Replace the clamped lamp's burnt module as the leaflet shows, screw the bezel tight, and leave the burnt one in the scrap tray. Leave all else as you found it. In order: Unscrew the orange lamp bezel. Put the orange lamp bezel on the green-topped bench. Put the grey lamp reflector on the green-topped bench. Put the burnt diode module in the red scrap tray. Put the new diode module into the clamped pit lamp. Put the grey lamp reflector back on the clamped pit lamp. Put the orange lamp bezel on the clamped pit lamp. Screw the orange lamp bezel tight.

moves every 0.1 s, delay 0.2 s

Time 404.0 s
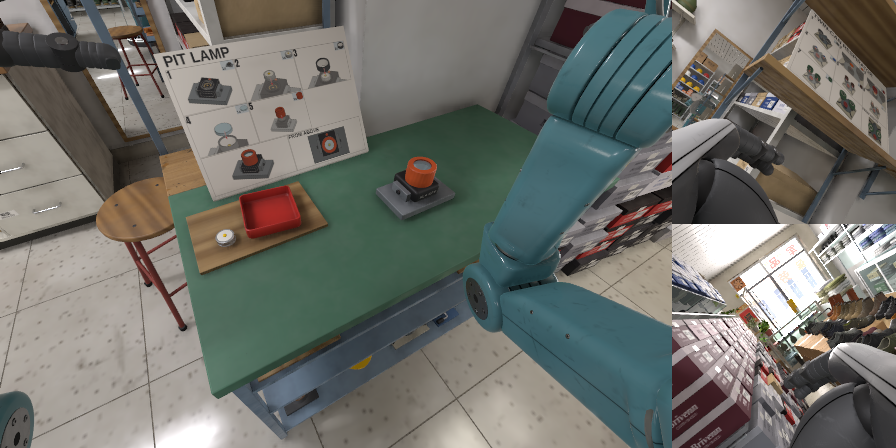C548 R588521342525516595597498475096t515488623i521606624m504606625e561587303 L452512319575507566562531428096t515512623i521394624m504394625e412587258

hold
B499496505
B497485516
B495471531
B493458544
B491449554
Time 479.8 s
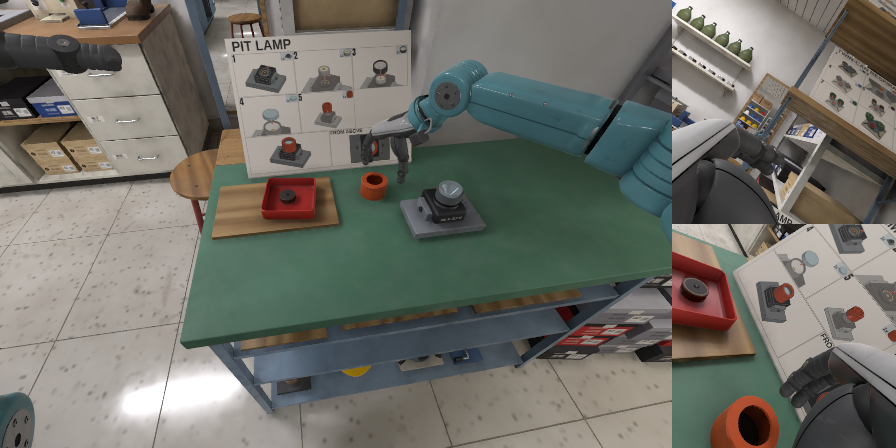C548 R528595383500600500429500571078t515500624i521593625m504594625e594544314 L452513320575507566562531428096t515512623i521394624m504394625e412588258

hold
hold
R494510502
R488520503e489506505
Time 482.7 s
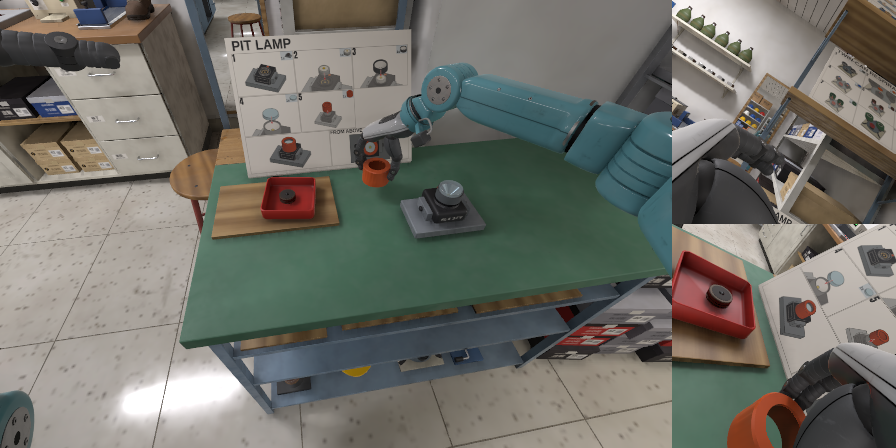C548 R525591383500600500413500548054t515511624i521580625m504579625e588544316 L452512319575507566562531428096t515512623i521394624m504394625e412587259

R512475491500465500500t501523497
R520484487500465500500
R525492485500465499500t501521497
R526497484500465499500t501519498i499486498m501495499
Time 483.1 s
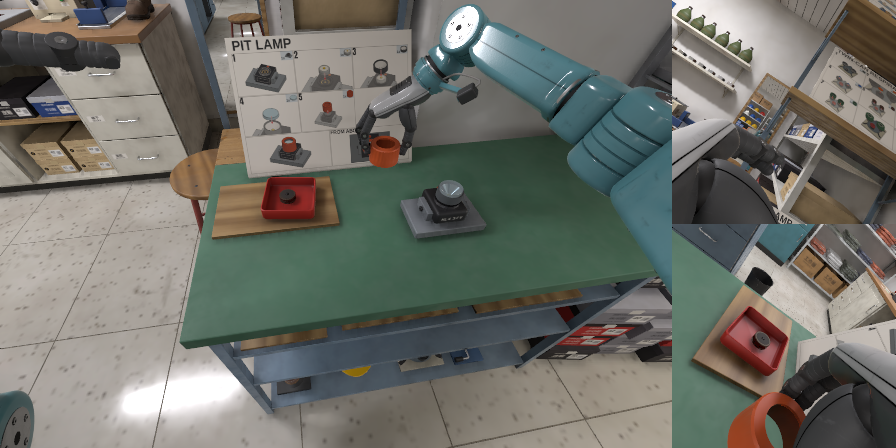C548 R528581381500600500400500505053t515512624i521579625m504579625e581541318 L452512319575507566562531428096t515512623i521394624m504394625e412587259

R526499484500465499500
R526500484499466499500t502518498i500487498
R521501486499473498500
R516501489500480498500
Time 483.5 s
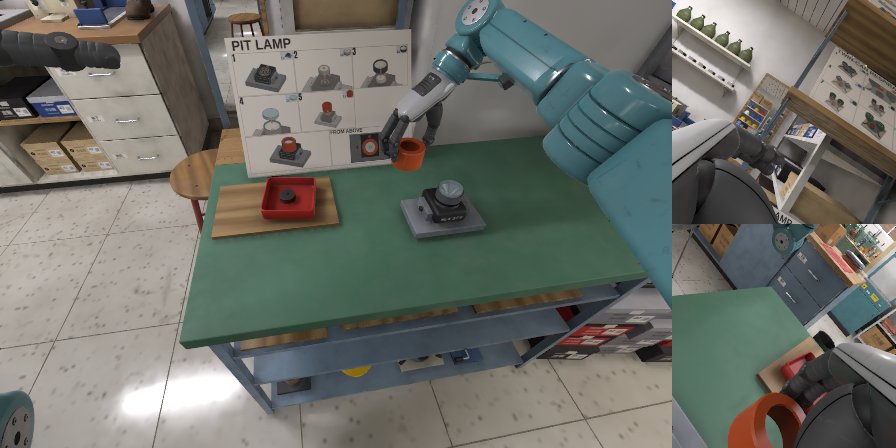C548 R541579374499600500413499450053t515511624i521579625m504579625e570536320 L452512319575507566562531428096t515512623i521394624m504394625e412587259

R514501491500484498500e487495500
R514500491500485499500e491495501
R516499490500482499500t501517498i499488498m500496499e507494498
R526500485500475499500e528490496
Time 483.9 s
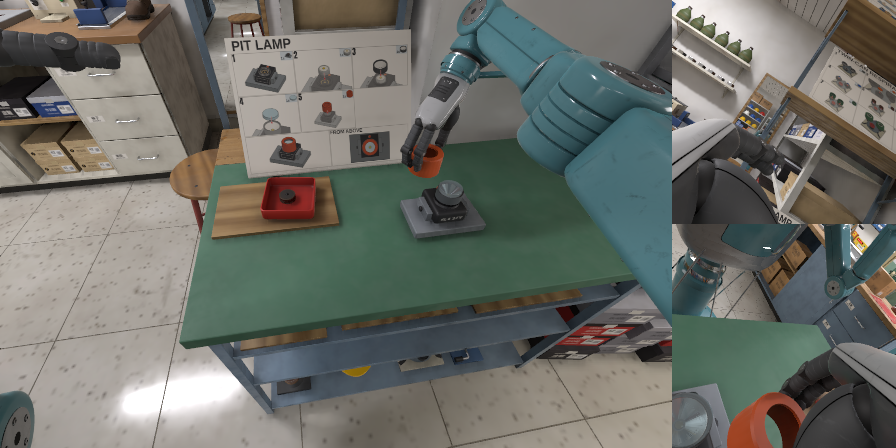C548 R547579370499600501430500429053t515511624i522579625m504579625e564535321 L452512319575506566562531428096t515512623i521394624m504394625e412588258

R532504480499473499500e539488496
R527510482498480500500e532493494
R515511489499489500500
Rt501518498i499487498
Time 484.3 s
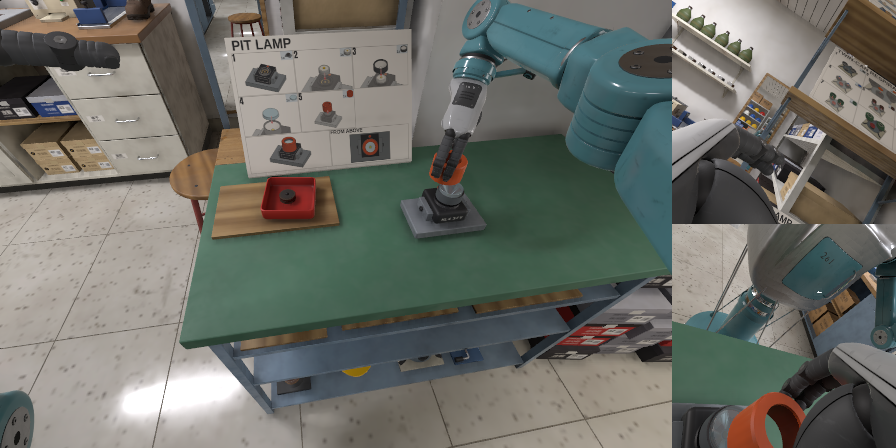C548 R557581363500600501456500410053t515511624i521579625m504579625e577531319 L452512319575506566561531428096t515512623i521394624m504394625e412587259

R501501499
hold
hold
R500503500
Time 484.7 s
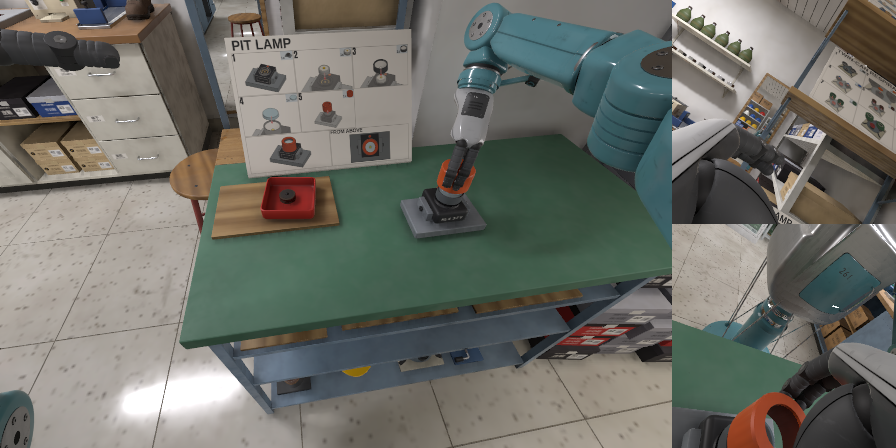C548 R559582362500600500460500408053t515511624i521579625m504579625e579531319 L452512319575507566562531428096t515512623i521394624m504394625e412587259

R500505499
R500507499
R500507500
R500508500
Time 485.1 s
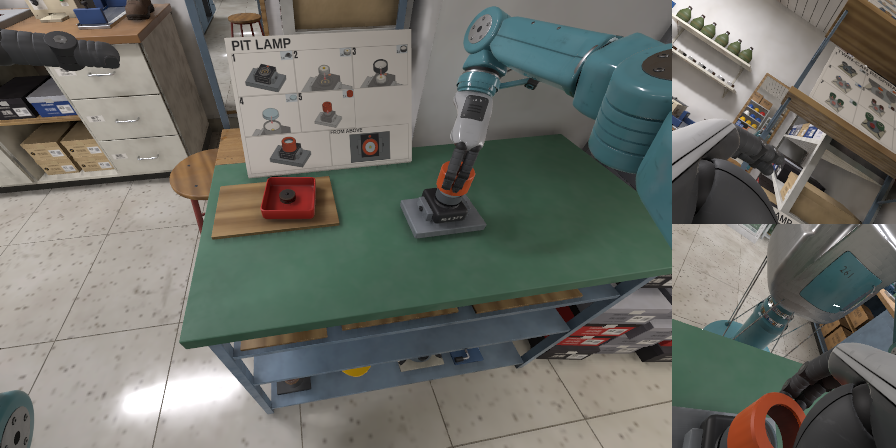C548 R559584362500600500460500409053t515511624i521579625m504579625e580531319 L452512319575507566562531428096t515512623i521394624m504394625e412587259

R499509500
R500510500
R500511500
R500511500
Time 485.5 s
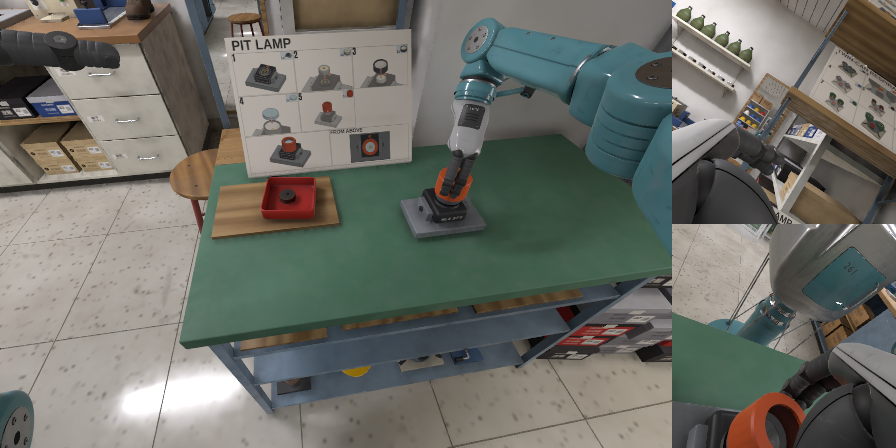C548 R559587362500600500460500409053t515511624i521579625m504579625e580533319 L452512319575507566562531428096t515512623i521394624m504394625e412587259

R500510500
R500506501
hold
R500501500
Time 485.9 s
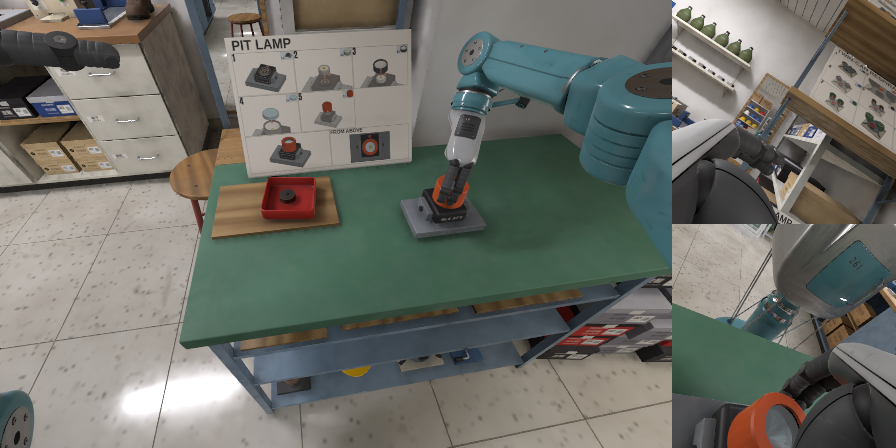C548 R559591362500600500460500409053t515511624i521579625m504579625e579535319 L452512319575507566562531428096t515512623i521394624m504394625e412587259

hold
hold
R500501500500522500500t502519497m500495499
R500502501500545500500t502519498e546493484
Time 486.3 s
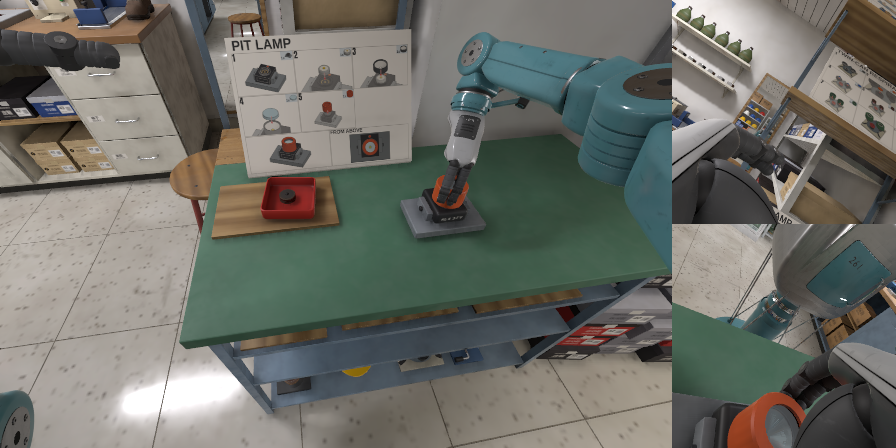C548 R559591362500600500460500409053t515511624i521579625m504579625e579535319 L452512319575507566562531428096t515512623i521394624m504394625e412587259

R501501500501554500500t501519498
R501501500500556500500
R501501500500556501500
R501501500500555501500e548494464
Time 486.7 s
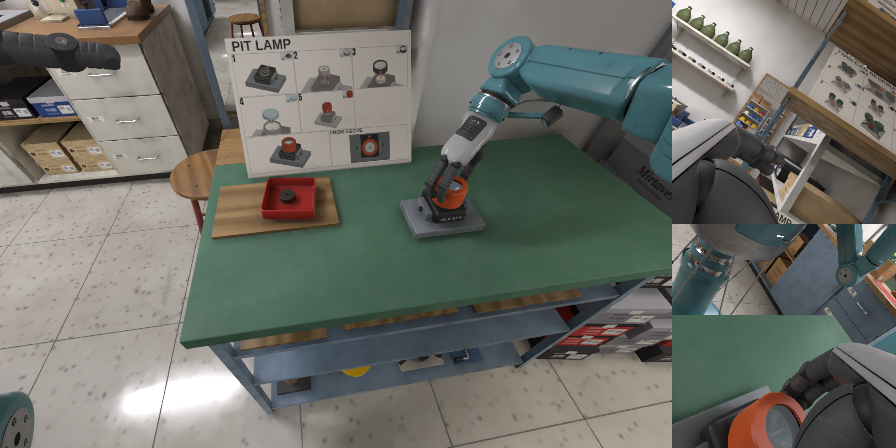C548 R558592362501600500410501457053t515511624i521579625m504579625e601533311 L452512319575506566561531428096t515512623i521394624m504394625e412587258

R501501500501553501500
R501502500500550500500
R501501500500546501500e521493477
R501501499500541501500
